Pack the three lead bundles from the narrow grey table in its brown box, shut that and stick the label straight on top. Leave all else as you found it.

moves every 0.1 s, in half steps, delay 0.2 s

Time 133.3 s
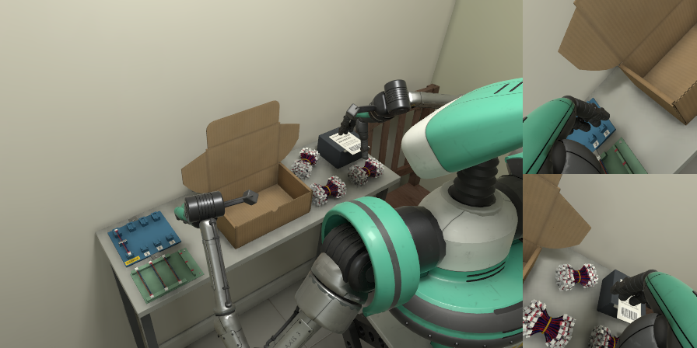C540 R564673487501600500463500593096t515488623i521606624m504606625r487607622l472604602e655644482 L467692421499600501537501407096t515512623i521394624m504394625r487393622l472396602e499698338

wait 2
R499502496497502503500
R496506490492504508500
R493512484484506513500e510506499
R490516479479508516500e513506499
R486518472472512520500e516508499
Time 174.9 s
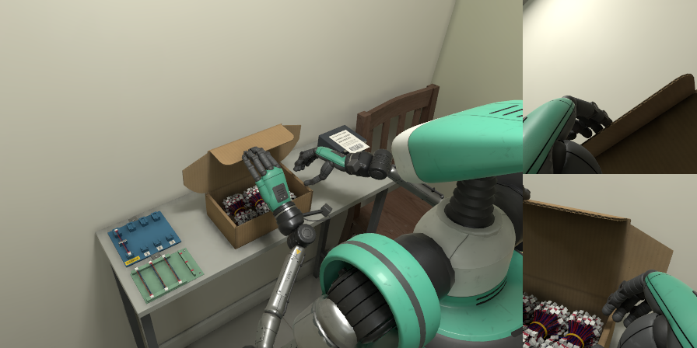C540 R531699484435576499449457575036t515521624i521573625m504573625r487573622l473575610e650708444 L498676465445518581511598486079t515501624i521407626m504406626r487405622l472403606e500707344

R529464553481520533500t502495500m500508500 L437544456520516441500t500492500i500505500m500503499
R534474566476526542500t503504501l500503499 L418550462522516433500t501479499i500512500m500507499
R531478567473528545500 L410542465522518433500t500498500i500502500m500504500r500502500l500501500e479462440
R519478564473528545500t501504501 L404526469522518433500i500502499m500504500e472454445
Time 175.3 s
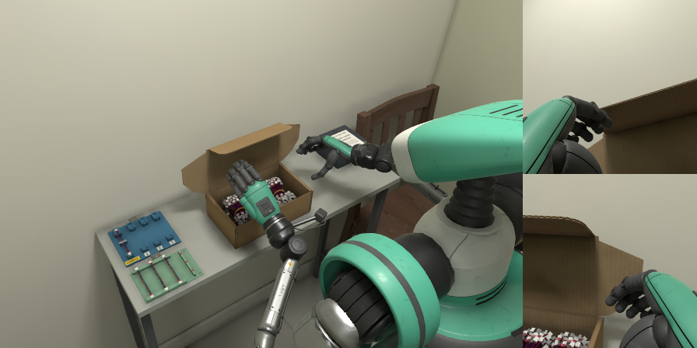C540 R534693490427568499460458582072t512499623i521586626m504586625r487586622l473587610e650709443 L492680457458524588538592493075t515496625i521406626m504406626r488410621l473410609e498704332

R506478558473528545500t501502500 L400510474522518433500l499499500e472452456
R490478550473530545500e422530449 L398488486523518431500t500504499m500502500l499497499e469454472
R476478542473530545500e414522456 L400468502522516433500e475470493
R458476529475530546500e404514456 L416458530522516433500e488500525
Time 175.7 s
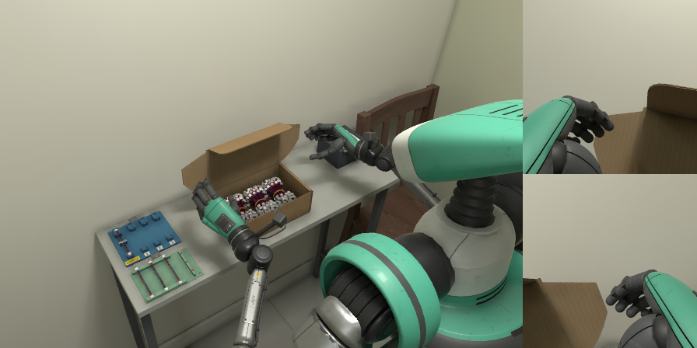C540 R537686505408538505493469595066t515506625i521587625m504587625r487588622l473590609e645715433 L472685450486523596580560498066t515493625i521412625m504412625r488412621l473413610e493696321

R445478514475528544500e392506448 L439462551521518435500e490514550
R445480499479522536500e396500443 L469480558518516442500e494520561
R455484493483518527500e417496451 L491500553514512456500e505526557
R475490493491510516500 L504508535507506475500e509524537
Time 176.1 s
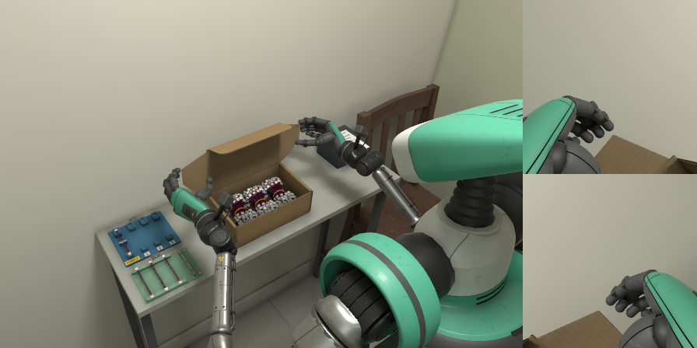C540 R529681511403511520518489598066t515506624i521587625m504587625r487588622l473590609e626718424 L457677457506509599598519492066t515494624i521412625m504412625r488412621l473413610e489693324

R491496496
hold
hold
hold
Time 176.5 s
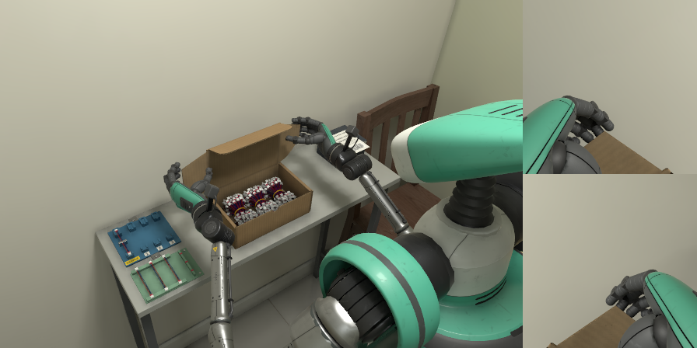C540 R524679510403503525525497597066t515506624i521587625m504587625r487588622l473590609e615717418 L456678463511503599599503489066t515494624i521412625m504413625r488412621l473413610e490697332

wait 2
R501500503
hold
R500500500 L500500500
hold
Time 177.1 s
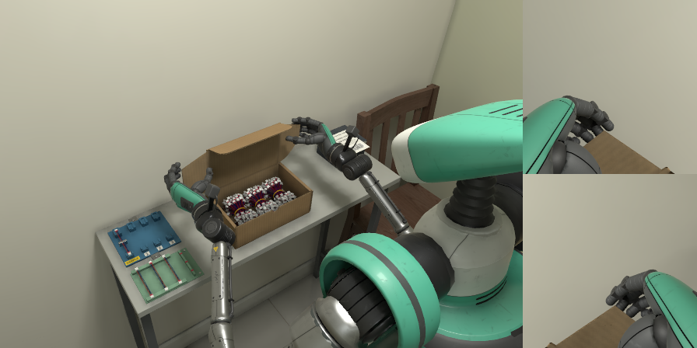C540 R524679510403503525525496597066t515506624i521587625m504587625r487588622l473590609e615717418 L457678463511503599599504489066t515494624i521412625m504413625r488412621l473413610e490697332

hold
Re509500509
Re533502533
Re551500556
Re559494567
R502498501e560486571
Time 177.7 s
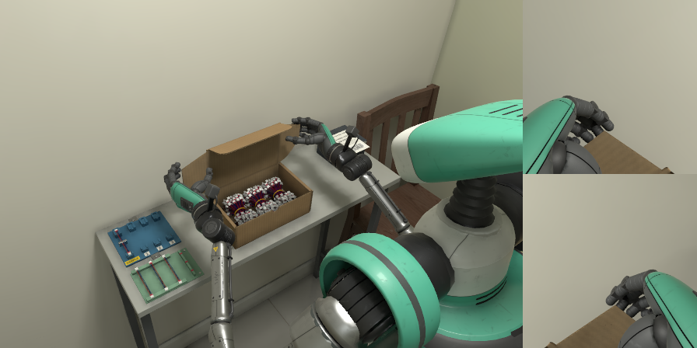C540 R524679510403503525525496597066t515506624i521587625m504587625r487588622l473590609e618717420 L457678463511503599599504489066t515494624i521412625m504413625r488412621l473413610e490697332

Re560478576
R500498500e557472577
Re554464578
Re550456578
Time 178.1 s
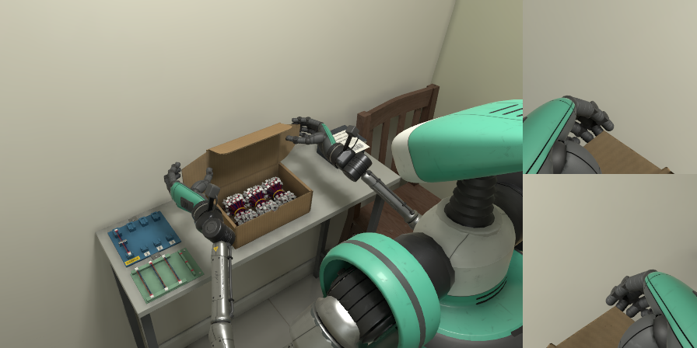C540 R524679510403503525525496597066t515506624i521587625m504587625r487588622l473590609e630715434 L457678463511503599599504489066t515494624i521412625m504413625r488412621l473413610e490697332

Re546448576
R497498501500504500500e529452566 L503500503500496500500
R485500500496520498500e479480532 L509498515497482497500
R474502495494534499500e430510494 L517498525497466497500
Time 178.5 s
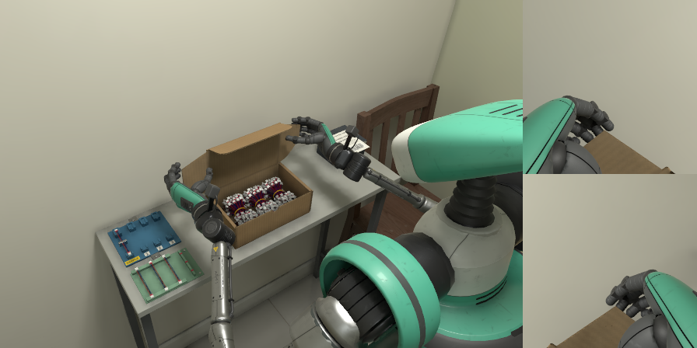C540 R524679510403503525525496597066t515506624i521587625m504587625r487588622l473590609e640707449 L457678463511503599599504489066t515494624i521412625m504413625r488412621l473413610e490697332

R476500485497540501500e417524471 L522496519501460498500
R487500481503542503500e424522460 L523500506506458501500
R496500474504544506500e426518459 L528500495508456502500l499500500
R500502467504544506500t500497500i500502500m500503500r500503500l500499501e433508469 L535502490508456502500t500503500i500498500m500498500r500498500l499497499
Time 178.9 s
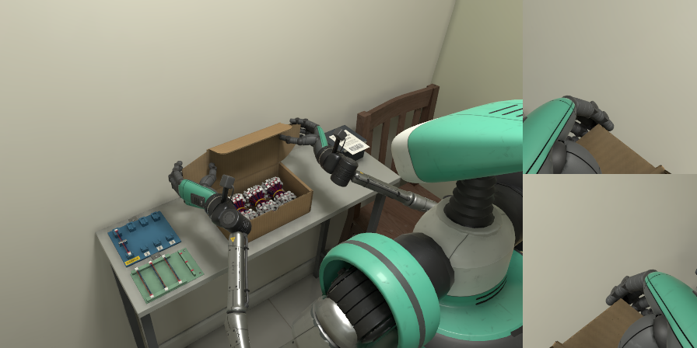C540 R521679510408504540540498592066t515506624i521587625m504587625r487588622l473590609e631706451 L458678466495504600600502505066t515494624i521412625m504413625r488412621l473412610e497705342

R505506456506530507500i500502500e462508478 L541504482508470502500l499497499
R508508449506512507500t500497500i500503500m500503500r500503500l500499501e492510479 L547508475510486502500m500498500r500498500
R504510443505498504500t500496500i500504500m500504500r500504500l500500499e510514478 L550508472506500501500t500504500i500496500m500496500r500496500l499498499
R500506438501492503500l500501500e515512483 L555506477502508501500t500502500i500498500m500498500r500498500l499500500
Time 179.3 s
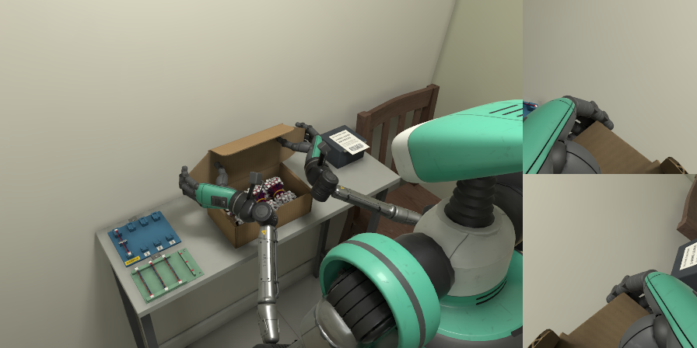C540 R522679505425499567567497575070t515504624i521590625m504589625r487590622l472594607e619708445 L463678464465499594594503535069t515496624i521411625m504411625r488411622l473406608e510713351

R493506438500486500500t500495500i500505500m500505500r500504500l500503499 L558506483500514500500t500505500i500494500m500495500r500495500l498497498
R490504440501478498500l500503499 L559506487499522502500t500502500i500498500m500498500r500498500l499498499
R496502452500464496500t500497500i500503500m500503500r500503500 L547502484497534501500t500504500i500497500m500496500r500496500l499496498e473482435
R502498461499454493500t500499500i500499500m500501500r500501500l500499500 L534498483495546502500t500501500m500498500r500499500l498497498e445462418
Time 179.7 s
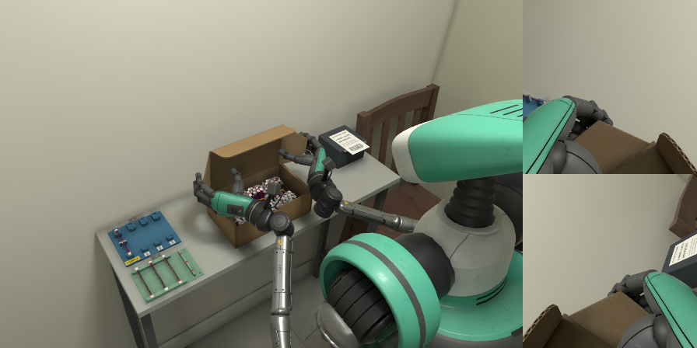C540 R522681493423496564564497577079t515500624i521596625m504593625r487594622l472596606e622711442 L474680459468497595595503532076t515499624i521407625m504408625r487407622l473405607e514715344

R504496471499448493500 L525496485495554502500r500499500e437450416
R508494488497448492500t500503500i500496500m500499500r500501500 L509496489491554500500t500497501i500503501r500504500l499501501e435442426
R528490530491458481500t500504501i500497501l500499501e591446566 L464492483479542497500t500493501i500506501m500503500r500506500l500504501e400404434
R550486569487468470500t500508501i500495501m500497500r501500500e594418578 L418490478466530498500t500491501i500507501e374352440
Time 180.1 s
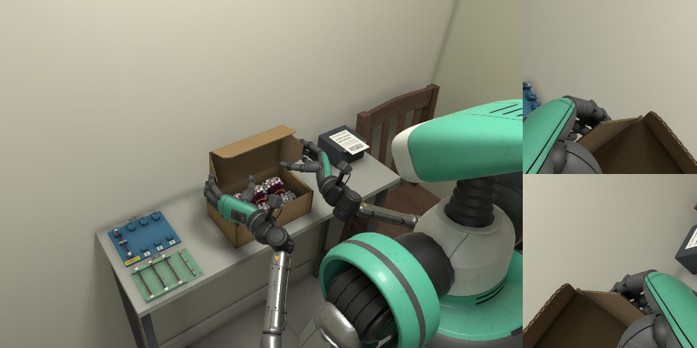C540 R521681484410499543543495590085t515497624i521598625m504598625r487597622l473595607e635710445 L482680457492499600600505508084t515502624i521403625m504403625r487404622l472405607e506709330

R563486588489474466500t500506501r501500500e598400574 L393492475463526503500r500503500e383322444
R562492590493476468500t500506500i500495500m500498500l500499500e593394560 L391496474467524505500t500495500i500504500m500502500r500502500l500501501e414322458
R556498585496480470500t500506500i500496500m500498500e574402545 L401500481471520506500t500495500i500504500m500503500r500502500l500501501
R546498583497484472500t500496499i500500499m500497500r500498500l500496501e552412535 L408500489474516508500t500503499i500501500r500503500l500503501
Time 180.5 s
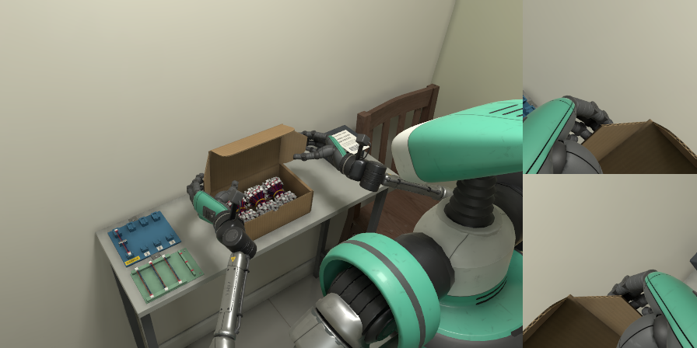C540 R529680493403518514514498599075t515504625i521594626m504595625r488597622l473593608e654696459 L471679452522518596597502477071t515494625i521409626m504406625r487410622l472409608e485683317

R521498574498484475500t500499499i500497500m500495500r500493500l499495501e522432530 L421500505476514509500t500500499i500504500m500505500r500504500l500504501e477446520
R494500566499484478500t500500499i500496500m500495500r500489500e490452531 L437500526479514508500m500505500e482494540
R470500550500484480500i500494500m500495500r500490500l500497501e465468532 L464500545481518509500t500497500i500504500m500505500r500503500l500502500e482524558
R455498532499484482500t500504500m500495500r500496500 L490498555483520508500m500505500
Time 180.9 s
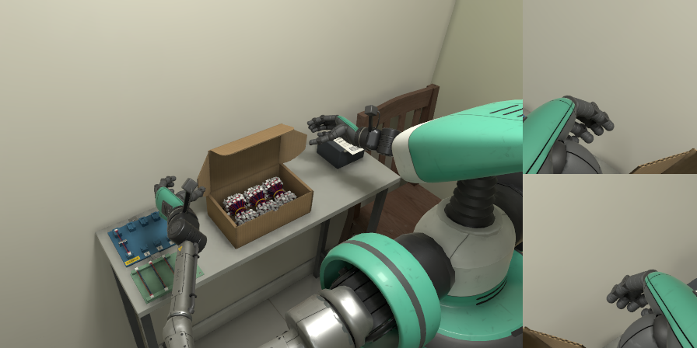C540 R538680508406535503502498600071t515506625i521591625m504593625r488596622l473590608e665678466 L454679450531534589594502466067t515492625i521412626m504408625r487412622l472411609e476660316

R449496505501482483500i500496500m500495500r500497500 L518496552485520509500t500492500i500503500m500502500
R455496477503480484500t500507500i500497500m500498500l500499500 L541494536485520509500t500499500i500500499
R465498457504478486500t500501500i500499500m500499500r500499500 L553496520487522509500t500498500i500501500m500501500
R467496452503474488500m500499500r499499500 L558496513490526508500t500503500m500502500
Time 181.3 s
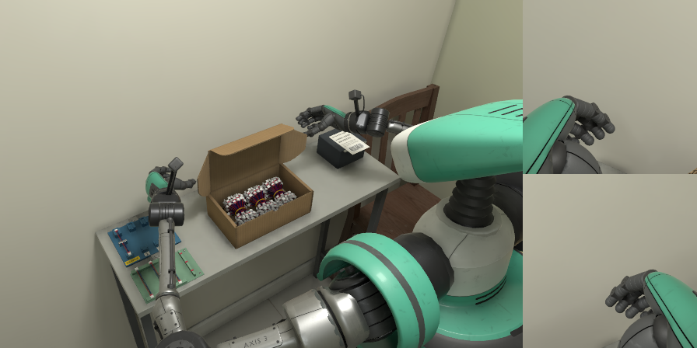C540 R532681516412547491489498599062t515509624i521585625m504586625r488586622l473587609e656673473 L448680458539547579589502455060t515490624i521416626m504415625r487416622l472414609e473665328

R463498452503468488500t500499500i500499500m501500500r499498500l500499500 L558496518492532507500t500501500m500500501r500502500l500502500
R456498458503466488500t501504500i500497500m500499500 L555496525493534506500i500502500m500502500
R453500463502466490500t502511499i500493500m500497500r500496500l500496500e460480515 L552498530493534506500t502499500i500504500m500504500r500504500l500504500
R451498467504468491500t502521497i500489499m500494499 L549498533492532507500t502496500i500502500m500502500l500503500
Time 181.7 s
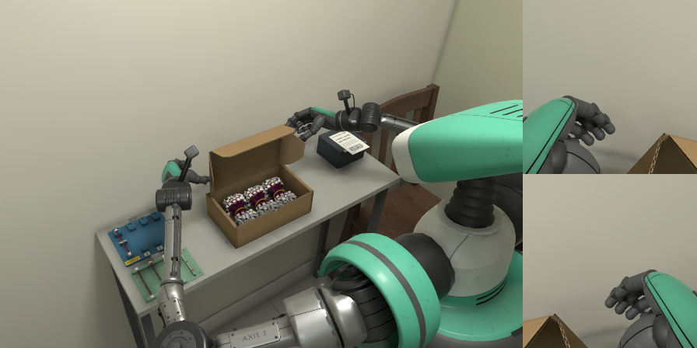C540 R524680508420556478473498596056t514512624i521584625m504584625r487584622l473586609e651670475 L459680462548556567580503440055t514487624i521417626m504416625r488416622l472414609e472667334

R455496473506472492500t502522496i500488499m500492499r500494500l500494500 L544498533494528508500t503487498i500506499m500504499r500505500l500505500
R459498479505480494500t503523494i500486498m500490499 L537498530495522506500t503476495i500512498m500507498r500505500l500504500
R465500484502486496500t502510498i500491499r500492500l500492500 L526498525497514505500t503477495i500513498m500508499r500505500l500504500
R473500487t501501500m500494500r500491500l500491500 L518498519499506502500t503478494i499514498m500508499r500504500l500504500
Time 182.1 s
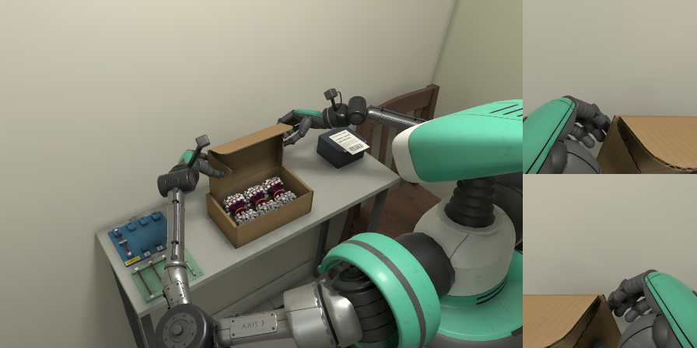C540 R514680499432563461449498586030t515531622i521572625m504579624r487579622l473581609e642667478 L470679469560562550562502422046t514481624i521421625m504419625r488420622l473419609e472670344

R483498490t501495502i500497500r500491500l500491500 L512498512t502486496i499512498
R492498494t501494503r500493500l500494500 L508498506500500500500t501493498i500512498m500506499r500507500l500507500
Rt501494503i500502501 L504498500t500501502i501507499m500504500r500508500l500507500
Rm500500501l500498500 Lt499506503i501503500r500507500l500507500
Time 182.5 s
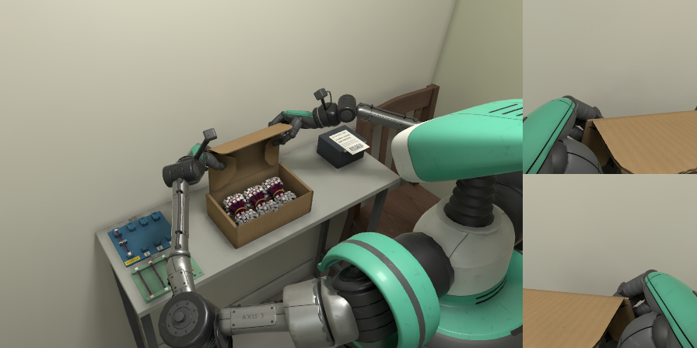C540 R509681497436564457443498582017t515536621i521565624m504570624r487569622l473571609e636667479 L474679473562564545557502418014t516459619i520432624m504429624r488426622l473424609e472671350

Rt500489501i500507501m500502501r500507500l500506500 Lt499507503m500501501r500505500l500505500
Rt500489501l500507500 Lt499506502i500500501
Rt501490500i500504500 L500500500i500500501m500500501l500502500
Rt501494500 Lt501502501r500501500l500502500
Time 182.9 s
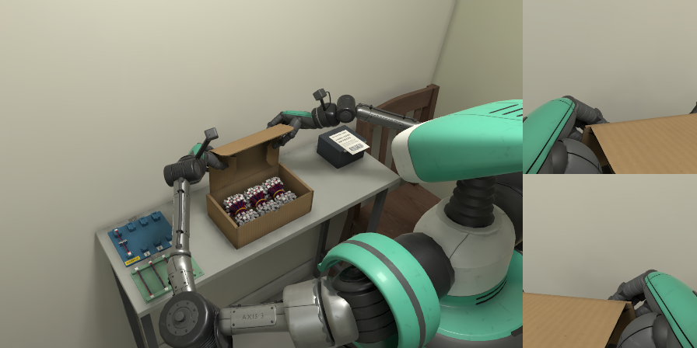C540 R509680496436564457443498582026t515528624i521568625m504570625r487567622l473568610e636667478 L475679473562564545557503418016t514464622i521435624m504432624r488434622l473432609e472671350

hold
Rt501500500 Lt501501501
Rt502502500 Ll500501500
R501500498502500501500t501501500i500497500m500496500r500496499l500497500 L503500497
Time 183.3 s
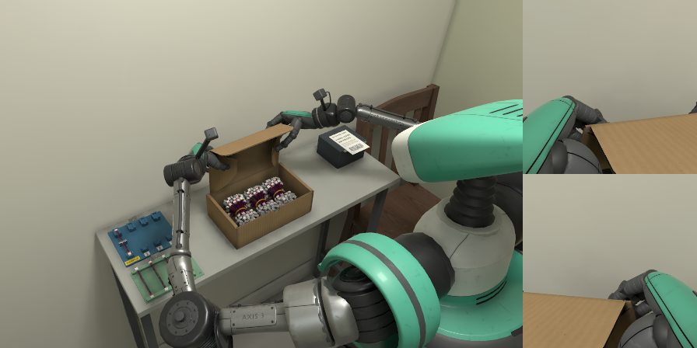C540 R509681497436564457443498582040t514517624i521572625m504572625r487573622l473574609e636667478 L475679473562564545557503418021t514469624i521434625m504432625r487434622l473435609e472671350

R503502493505500504500t501506500i500498500m500499500r500494499l500494500 L508502493505496503500t500499500r500501500l500500499
R508504486507502508500t501509499i500497499m500499499 L516506485512492503500m500501500r500501500l501500500
R515508481513506515500t501510499i500498500m500499500r500496500l500496500 L520510476520492505500m500502500r500501500l500500501
R522514475517508521500i500498500m500498500l500498500 L522516471525492507500r500501500l500501500
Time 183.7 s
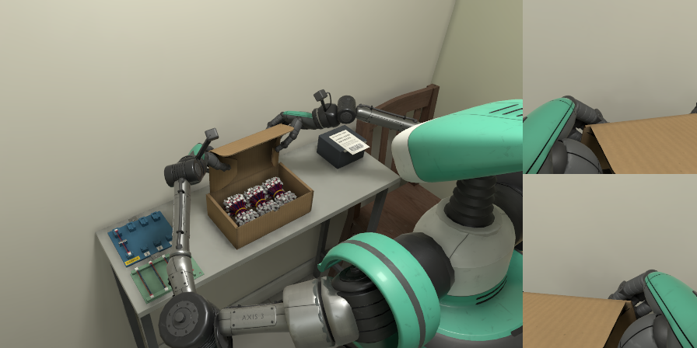C540 R509681496435564458443496582037t515517624i521570625m504569625r487569621l473572610e637667478 L475679473561564546557504418022t514470624i521434625m504432625r487434622l473435609e472671349

R525518470519510526500i500498500m500498500r500498500l500498500 L523522464529490509500e507496428
R527522466520510529500t500506499i500497499m500497499r500499500l500498500 L525526461533488509500t500499499m500502500
R527526464521508532500t500507499i500496500l500499500 L525530461536490508500t500498499r500502499
R526532463523508532500t500508499m500497500 L526532462536492508500l498504500
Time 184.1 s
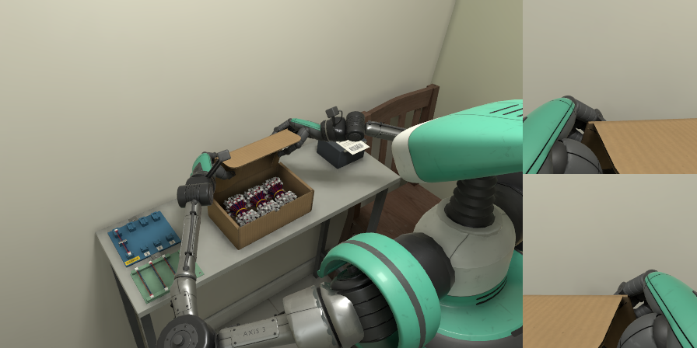C540 R512683492425558468449480584029t516524624i521568625m504568625r487567622l473568610e645674475 L478681468554558560562521424022t514470624i521434625m504433625r487433623l474433609e473671337

R522534466521508532500t501508499i500497500l500498499 L525534465537494506500r500503499
R520536472517508530500t501510498i500496499m500497500 L520536470535494505500t501496499l497505500
R516534479514506526500t502510498i500495499m500496500r500498499l499498500 L514534474529494504500t502496499l497506500
R520530489511506520500m500497499l499499500 L503530475522494504500t502499499i500497500m500496500r500499499l496503500
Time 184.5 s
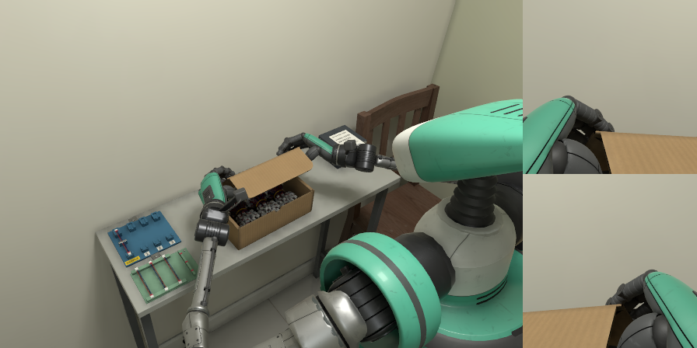C540 R517687486414546480459459582022t515528623i521564625m504565624r487567622l473569610e652691463 L483685462548547574563541434022t513471624i521434625m504435625r487433622l475432609e479678325

R534518511504506511500t501502499i500502500m500501500r500501500l499501500 L478520470512492499500t502502499i500495500m500495500r500496499l495501500
R554506531498508499500t500494501i500509501m500507501r500503500l499503500 L451512458499490497500r500495499l496501499
R571494546499514484500t500489502i500512502m500509501r500503500l500506500e567454522 L434496448486486502500t502502500l498499500
R574490545501524470500t500489502m500506500l500504500e567438535 L430480446473482512500t501501500l501497500
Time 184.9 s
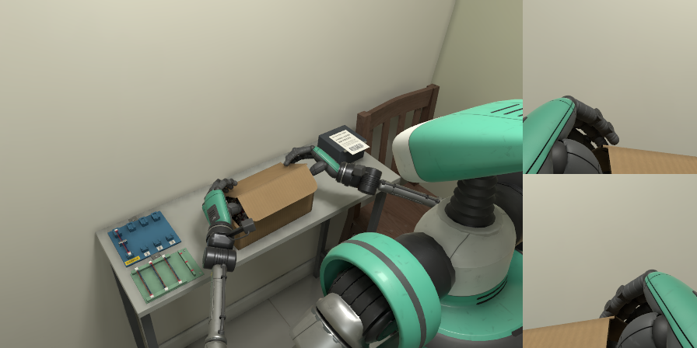C540 R521692483407533487470446578012t515533623i521559624m504562624r487568622l473568609e654704448 L485691457543533584563555445023t513472624i521433625m504433625r487433622l474431610e488689320

R554494531504536458500t500494501e535454534 L440456457456478519500t500503501m500499500r500498501l501494500e480430462
R527506513507542457500i500501500m500501500e493486521 L458438476448480522500t499506501i500496500m500496500r500496501l501492500
R502516496505534469500 L478436499456488519500t500509501i500493500m500493500r500493500l501491500
R485520489503520484500 L495442515466496513500r500495500e457428531
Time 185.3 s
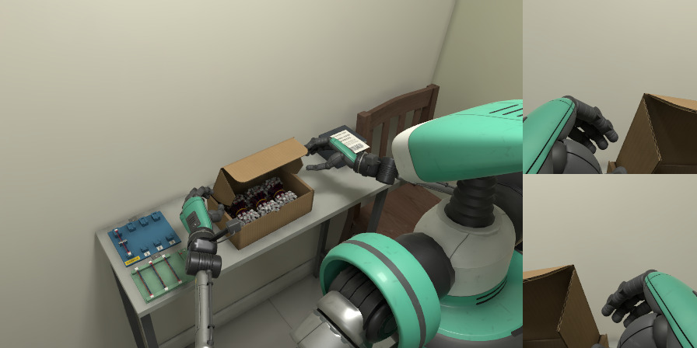C540 R535692492411546499473449582033t515523625i521571626m504571625r487571622l472573609e666695453 L472690447533546583567551445029t515474623i521430625m504430625r487429621l472431609e486678310

R477520487502512492500 L502448521472500509500
R475520487503512495500 L505446522473502510500t500502500
R478520486502512496500 L507446523472502509500
R486518487 L514440531466504511500t500501500
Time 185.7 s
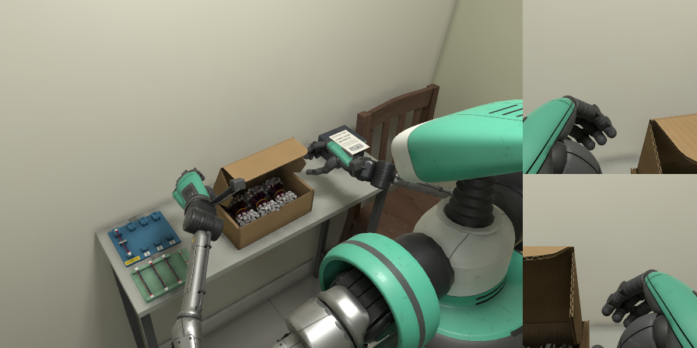C540 R535695492423561518481451585034t515522625i521571626m504572625r487572622l472574609e659699452 L467678447520571567566541437044t515482624i521423625m504423625r487423622l473421609e477664315

R494516495 L521434536461504513500
R496516498 L526430543456504515500
L548434557450502517500
R498508499 L576442574446502517500
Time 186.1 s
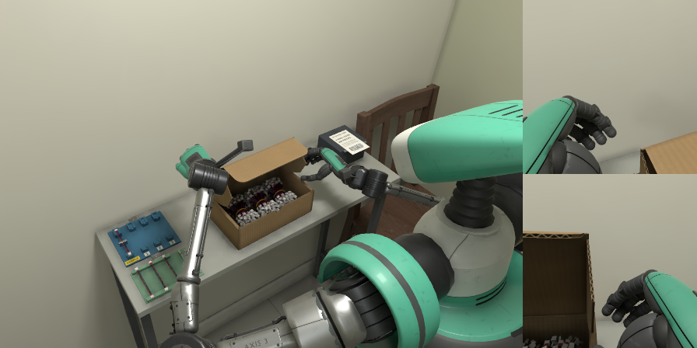C540 R531699489426563523485451586034t515523625i521571626m504572625r487572622l472574609e654704449 L469666452515587547562528427045t515483624i521423625m504423625r487422622l473421609e473669334

Rt498496500 L598462584452502518500
L605484583462502516500
Rt498495501 L594500569473500510500
Rt497494501 L572504553483500508500
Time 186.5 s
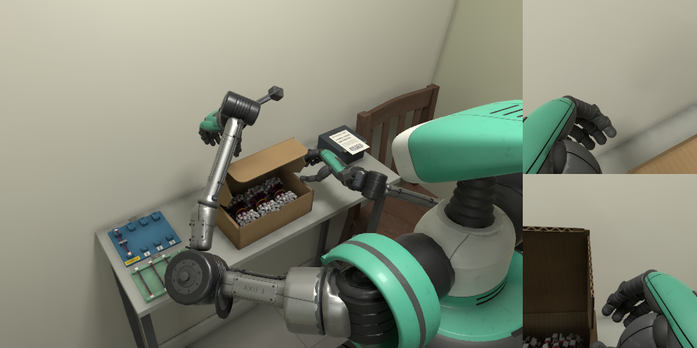C540 R531700489425563523485451586031t516526624i521571626m504572625r487572622l472574609e654704449 L483656464506599513558507419046t515483624i521423625m504423625r487422622l473421609e474660372

Rt497493501 L541504530492500503500
L517502512497500501500
Rt496492501
hold
